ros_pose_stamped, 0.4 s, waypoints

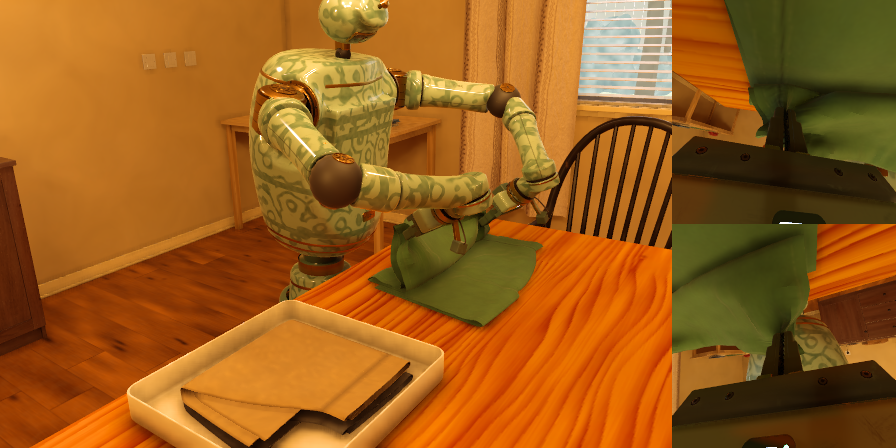R 327 -108 890, -74 28 -61, -31 -95 -6, 4. L 375 240 825, -68 17 -71, -25 -97 1, 4. Base. Camera 875 -1209 1332, -53 78 -32, 83 55 -3
right_pose: {position: {x: 0.3265, y: -0.1077, z: 0.8903}, orientation: {x: -0.888, y: 0.129, z: 0.431, w: 0.097}}
right_gripper: {position: 0.0035}
left_pose: {position: {x: 0.3750, y: 0.2405, z: 0.8250}, orientation: {x: -0.918, y: 0.116, z: 0.377, w: 0.045}}
left_gripper: {position: 0.0041}
base: {forward: 0.0000, left: 0.0000, turn_left: 0.000}

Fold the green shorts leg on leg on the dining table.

right_pose: {position: {x: 0.3437, y: -0.1119, z: 0.8869}, orientation: {x: -0.892, y: 0.127, z: 0.423, w: 0.091}}
right_gripper: {position: 0.0000}
left_pose: {position: {x: 0.3835, y: 0.2383, z: 0.8243}, orientation: {x: -0.918, y: 0.116, z: 0.377, w: 0.045}}
left_gripper: {position: 0.0038}
base: {forward: 0.0001, left: 0.0000, turn_left: 0.000}
